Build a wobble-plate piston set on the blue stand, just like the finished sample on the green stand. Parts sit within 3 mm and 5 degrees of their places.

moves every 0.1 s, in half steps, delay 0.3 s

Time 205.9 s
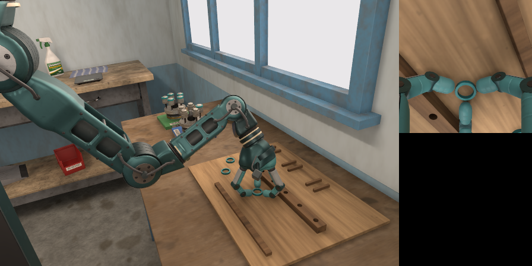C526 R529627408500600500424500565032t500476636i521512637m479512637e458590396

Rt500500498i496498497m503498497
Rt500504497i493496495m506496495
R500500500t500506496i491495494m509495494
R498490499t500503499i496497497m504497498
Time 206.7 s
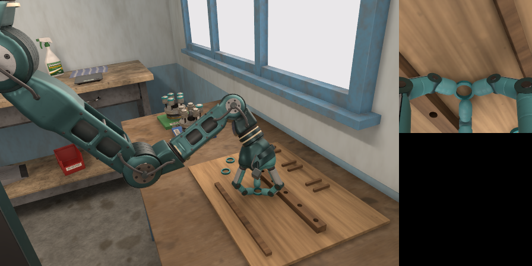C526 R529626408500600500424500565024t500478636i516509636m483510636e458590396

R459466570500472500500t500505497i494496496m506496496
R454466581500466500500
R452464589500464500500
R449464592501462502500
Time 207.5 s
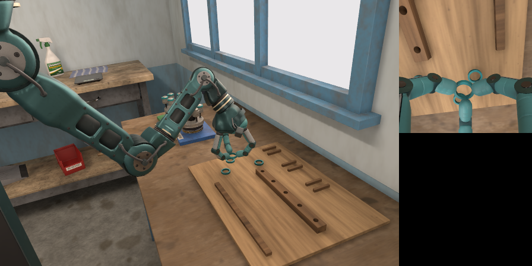C526 R513611437500600500405500530023t500478636i516509636m484509636e453589407

R449470592502462501500
R446470593500462500500
R446470593500464500500
R446472595501464502500
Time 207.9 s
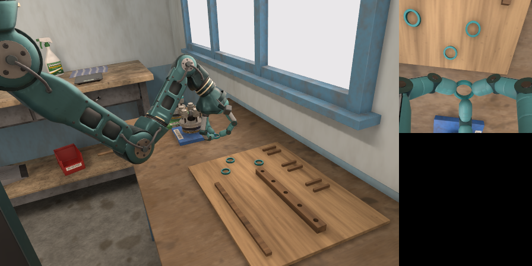C526 R503604457500600500400500502023t500478636i516509636m484509636e449586417

R448474594501466502500
R448474594502466501500
R448476594502466501500
R449480590502470501500
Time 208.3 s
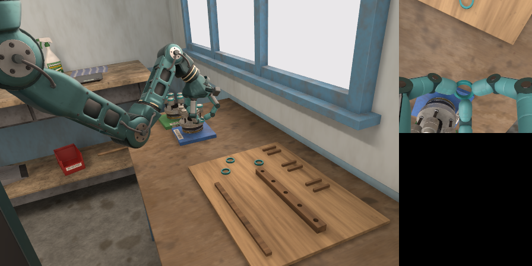C526 R491598478500600499403500474023t500478636i516509636m484509636e446580428

R454486581500474500500t500506496i494495496m506495496
R466498559500480500500
R480508538502488501500
R492510516502494501500
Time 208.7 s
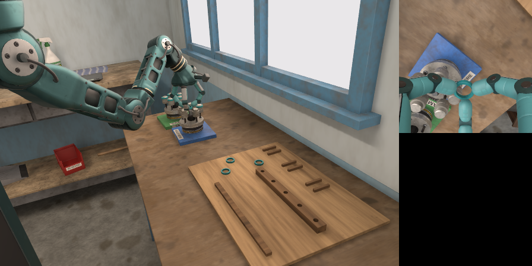C526 R481593498500600499412500452023t500478636i516509636m484510636e442572439

R497504503
hold
hold
R501510496
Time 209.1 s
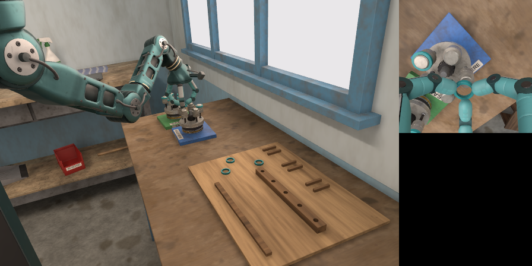C526 R477595505500600499417499445023t500478636i516509636m484510636e440568443

R500522494
R499528496
R501524498i494495496m506495496
R501514498i494495496m506495496
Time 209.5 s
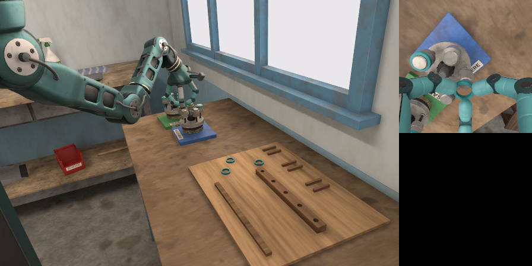C526 R477596505500600499416500445023t500478636i516509636m484510636e440569442

Ri494495496m506495496
R500500500i494495496m506495496
Ri494495496m506495496
Ri494495496m506495496
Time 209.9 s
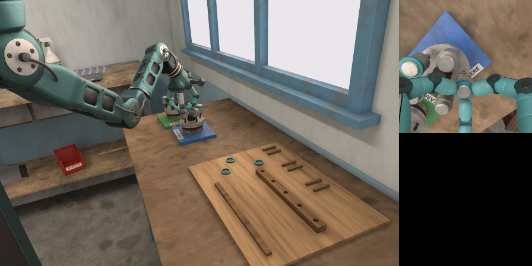C526 R477600505500600499416500445023t500478636i516509636m484510636e439571441

Rt500505497i495496497m505496497
Rt500502499i498498499m502498499
R500500500500498500500t500499500i501500500m499500500
Ri501501500m499501500
Rt500497500i502501500m498501500
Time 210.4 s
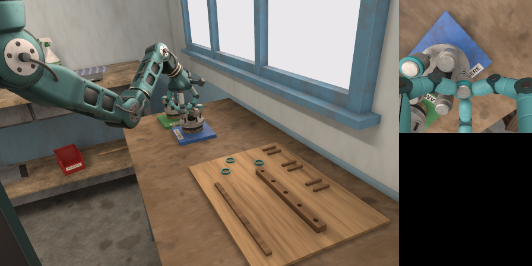C526 R477600505500600499416500445023t500478636i516509636m483510636e439571441

R500498500500502500500t500495500i505503500m495503500
R500496500i506503500m494503500
R500488500
R503478497t500500501m497502501
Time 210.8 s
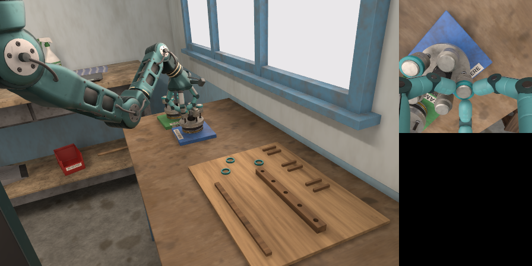C526 R477600505500600499417500444027t500476636i518510636m482510636e439571440

R517474482500506500500t500500501
R536478464500514500500
R557494447500522500500
R569512433500526500500
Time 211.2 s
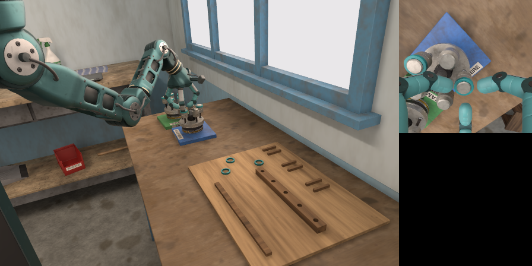C526 R477597504500600500416500445037t500473636i523513636m477513636e439570441

R573524428500528500500
R573528428500528500500
R572532430500528500500
R572532430500528500500
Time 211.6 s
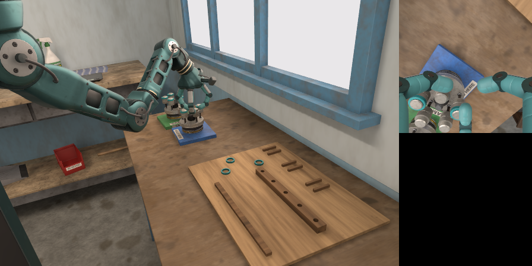C526 R490597492500600500408500460037t500473637i523513636m477514637e445573437

R574534431500528500500
R572534430498528499500
R572534430498528499500
R572532432501526498500
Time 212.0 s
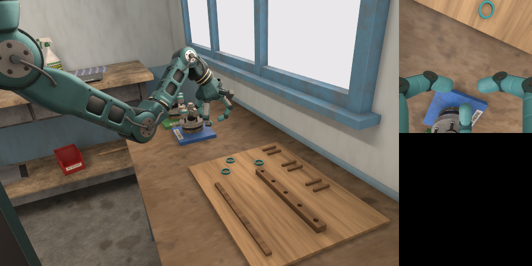C526 R505604476499600501402500481037t500473637i523513636m477514637e451577428

R572532430501526498500
R572532430500526500500
R569526433500524500500
R561520440499520498500
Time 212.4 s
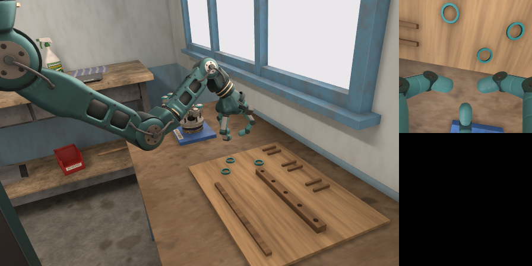C526 R521611460500600500400500501037t500473637i523513636m477514637e457579420

R545516456499516498500
R527516474
R513510489500504500500
hold
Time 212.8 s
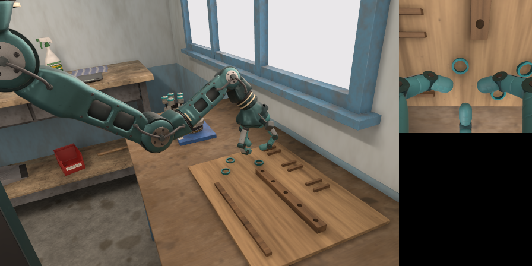C526 R534617446500600500402500518037t500473637i523513636m477514637e464577414

hold
hold
R498518499
R500536500
R500542500
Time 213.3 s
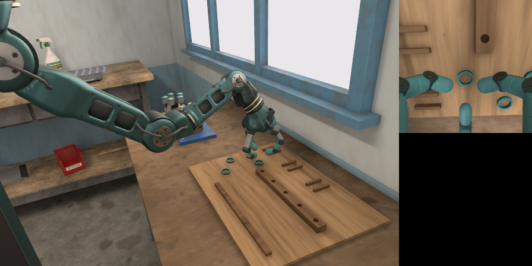C526 R537618444500600500402500521037t500473637i523513636m477514637e466576413

R500536500
R499522498
hold
hold
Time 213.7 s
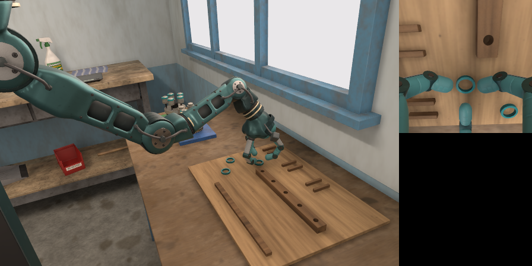C526 R537624444499600500402500521037t500473637i523513636m477514637e465577412

hold
Rt500503500i498499501m503499500
Rt500506500i496498501m504497500
Ri496498500
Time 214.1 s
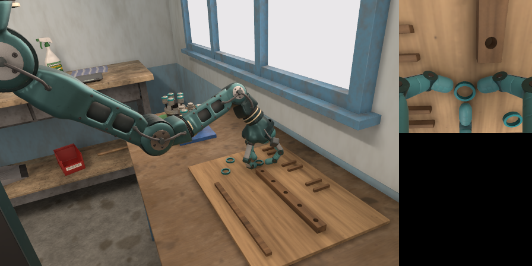C526 R537627444500600500402500521037t500473637i523513636m477514637e465578412

Rt500504500i495497500m505497500
Rt500503500i495497500m505497500
Rt500503500
Rt500500499i498499498m502499498
Rt500502497i495497495m505497495
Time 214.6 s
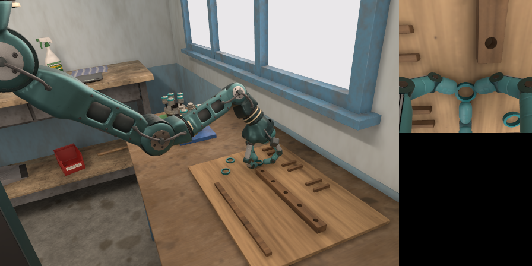C526 R537627444500600500402500521027t500479637i519511637m481511637e465578412

Rt500504496i492495494m508495494
hold
R500500500i494496497m507496497
R499494502t500505497i493496496m507496496
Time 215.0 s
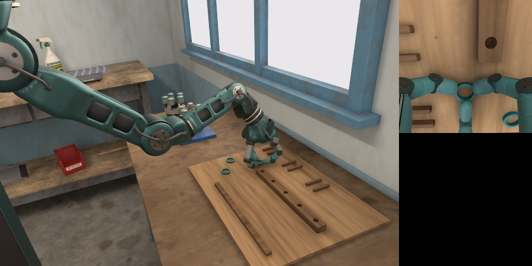C526 R537627444500600500402500521024t500479636i517510636m483510636e465578412

R497488505500498500500
R487486519501494498500
R472488534500490500500
R459482547500488500500
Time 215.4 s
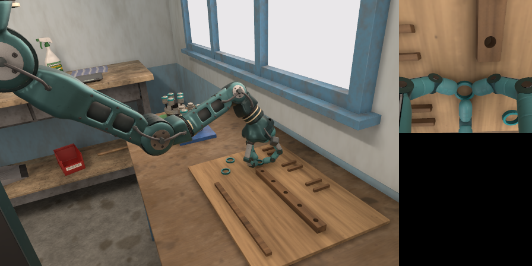C526 R537626444500600500402500521023t500479636i517510636m483510636e465578412

R452474556500484500500
R446468564500482500500
R442462572499480502500
R439456573500478500500
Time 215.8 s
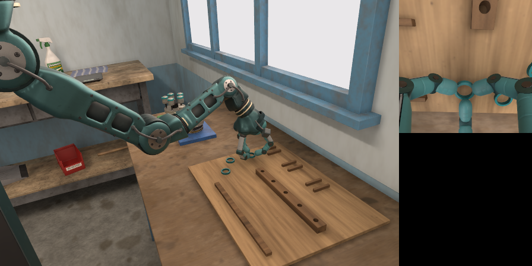C526 R530622452500600500401500513023t500479636i517510636m483510636e462579415

R439454573500478500500
R439454573500478500500
R440452571499478502500i494495496m506495495
R440454571499480502500i494495496m506495495
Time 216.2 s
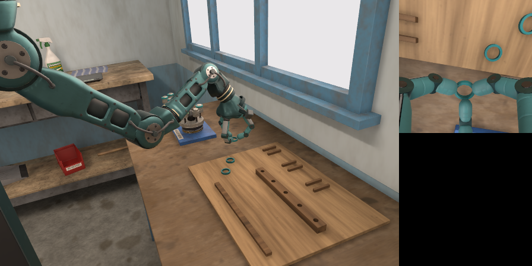C526 R518614468501600500400501497023t500479636i517510636m483510636e457578422

R441454574502480501500i494495496m506495495
R439456573502480501500i494495496m506495495
R440458571500480500500i494495496m506494496
R442464570500480500500i494495496m506494496
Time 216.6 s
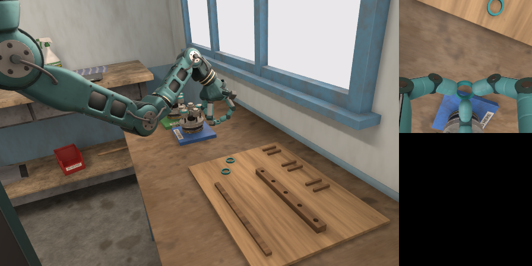C526 R505604484500600500402500482023t500479636i517510636m483510636e453573431

R448474563499482502500i494495496m506494496
R461488546499488502500i494495496m506494495
R475498531502494501500i494494496m506494495
R488502513i494494496m506494495
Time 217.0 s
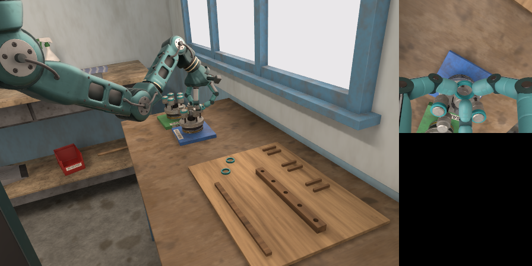C526 R492595500500600500406500467023t500479636i517510636m483510636e448566440

R497500503i494494496m506494495
Ri494494496m506494495
R500500500500498500500i494494496m506494495
Ri495494495m506494495
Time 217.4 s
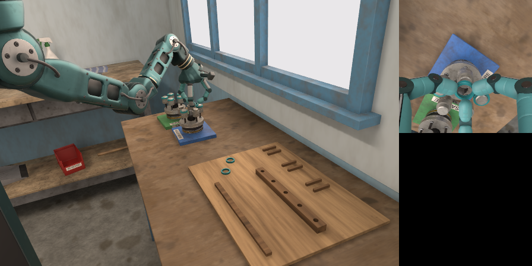C526 R488594505500600500407500463023t500479636i517510636m483510636e445563444

Ri495494495m506494495
R501502498i495494496m506494496
R501512498i495494496m506494495
R501522498i495494496m506494495
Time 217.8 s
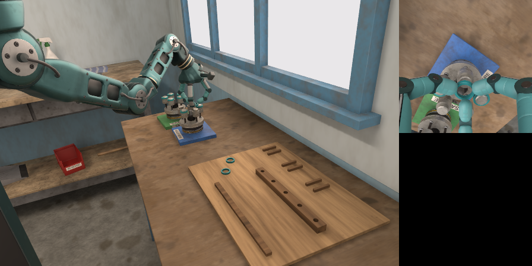C526 R488595505500600500407500462023t500479636i517510636m483510636e445563444

R500526500i495494496m506494495
R500524500i495494496m506494495
R500516500i495494496m506494495
Ri495494496m506493496
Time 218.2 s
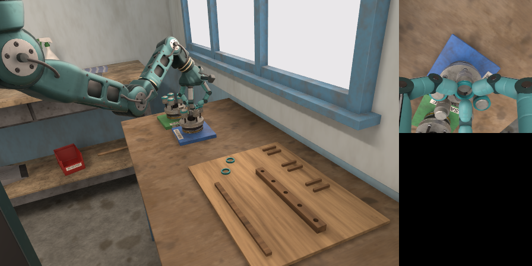C526 R488598505500600500407500462023t500479636i517510636m483510636e445564443

Rt500506497i495494496m505493496
Ri495494496m505493495
Rt500504497i496495497m504495496
Rt500501499i499498499m502498499
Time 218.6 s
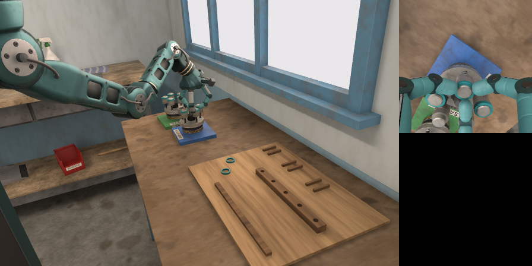C526 R488600505500600500407500462023t500479636i517510636m483510636e444565443

Rt500499500i501500500m499500500
R500500500t500498500i501501500m499501500
Rt500498500i502501500m498501500
Rt500497500i503502500m497502500
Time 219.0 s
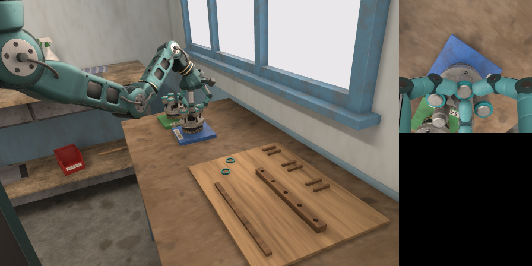C526 R488600505500600500407500462024t500479636i517510636m483510636e444565443

R500496500t500496500i505503500m495503500
R500486500i505503501m495503501
R501478496500502500500t500498501
R509474475500504500500
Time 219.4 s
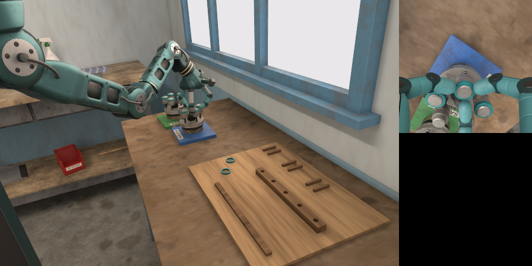C526 R488600505500600500407500462029t500476636i519511636m481511636e444565443

R518480449500506500500
R526498424500510500500
R530518409500514500500
R533530405498516501500
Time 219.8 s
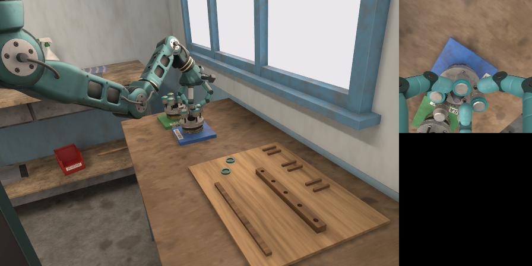C526 R489596502500600500407500464037t500473637i523513636m477513637e445565443

R533536407498516501500
R531538407498516499500
R531538407500516500500
R531538407500518500500
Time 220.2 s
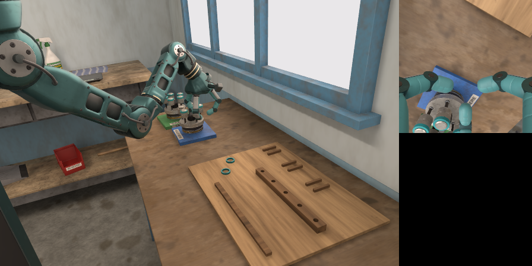C526 R495600482500600500403500474037t500473637i523513636m477513637e447576432

R533540407498518499500
R533538407498520499500
R530536409500520500500
R529530413500520500500
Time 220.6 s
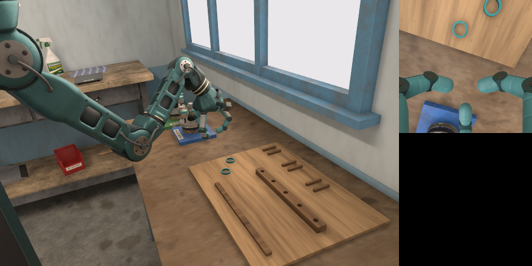C526 R501608462500600501401500487037t500473637i523513636m477513637e448585419

R527524420498518499500
R519520443498514499500
R511518466498510499500
R506510485
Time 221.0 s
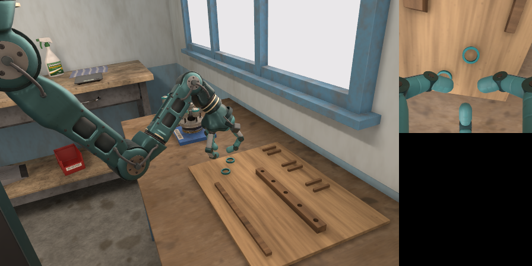C526 R508615442500600501400500502037t500473637i523513636m477513637e447592407

hold
hold
R500518500
R498536499
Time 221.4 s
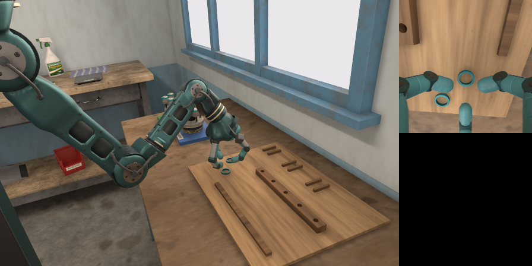C526 R510618435500600500400500508037t500473637i523513636m477513637e446594403

R498542499
R500536500
R500522500
hold
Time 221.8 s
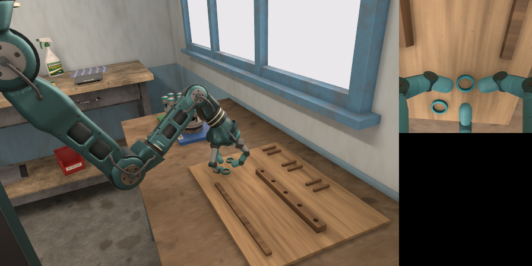C526 R510623435500600499400500508037t500473637i523513636m477513637e445595402

hold
Rt500504500i498499500m502499500
Rt500507500i496498500m504498500
hold
Ri496497500m504497500
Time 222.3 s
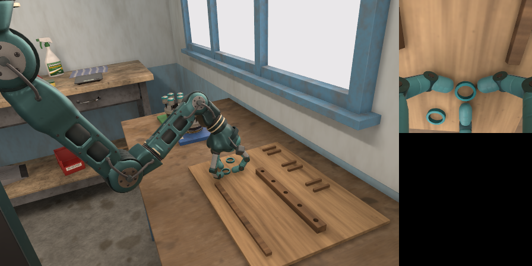C526 R510627435500600500400500508037t500473637i523513636m477513636e443596401

Rt500503500i496497500m504498500
Ri496497500m504497500
Rt500499499i498499499m502499499
Rt500501497i495497496m505497496
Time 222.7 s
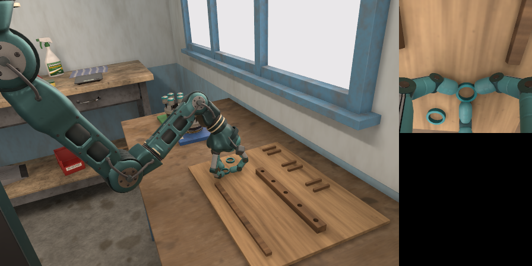C526 R510627435500600500400500508027t500480637i519511637m481511637e443596401

Rt500504496i492495494m508495494
hold
R500500500i494496496m506496496
R500492500m507496496
R499484502i494496496
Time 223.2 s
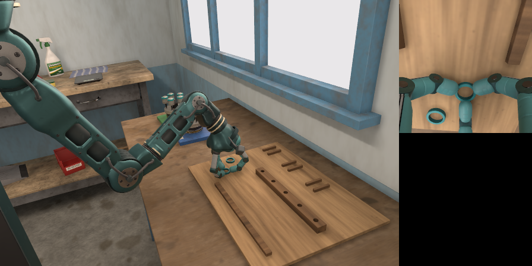C526 R510627435500600500400500507024t500480635i517510636m482510636e443596401

R495470513t500505497i494496496
R488462524500498500500
R479458542500496500500
R473456557500494500500
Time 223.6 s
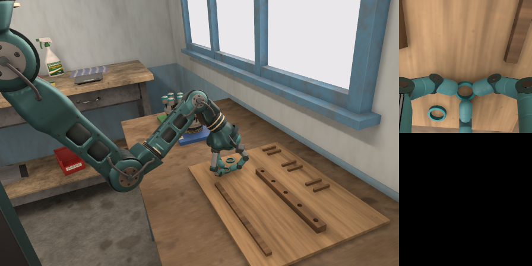C526 R510625435500600500400500508023t500480636i517510635m483510635e444595401

R467456572499494502500
R462458581499494502500
R459458586500494500500
R458460588502494501500
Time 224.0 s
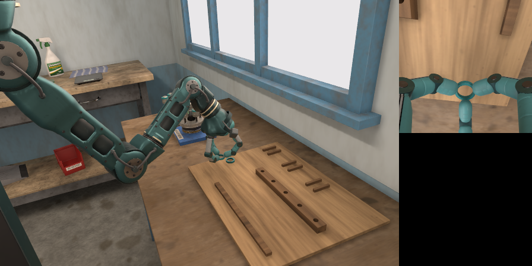C526 R506616444501600500400501505023t500480636i517510635m483510636e445592407

R458462590502494501500i494495496m506495496
R458466588i494495496m506495496
R458468588500496500500i494495496m506495496
R458468590i494495496m506495496
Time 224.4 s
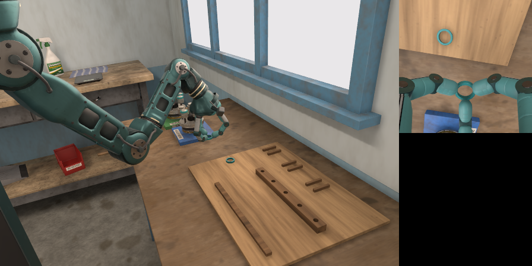C526 R497607463500600500400500500023t500480636i517510635m483510636e446586420

R457470592i494495496m506494496
R455472592502498501500i494495496m506494496
R455474592i494495496m506494496
R458476590i494495496m506494496
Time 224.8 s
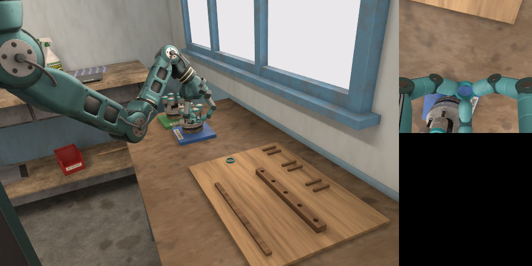C526 R489600482500600500400500497023t500480636i517510636m483510636e443577433

R459482584500502500500i495495496m506494496
R463488577i495494496m506494496
R473500557i495494496m506494495
R485512533i495494496m506494495
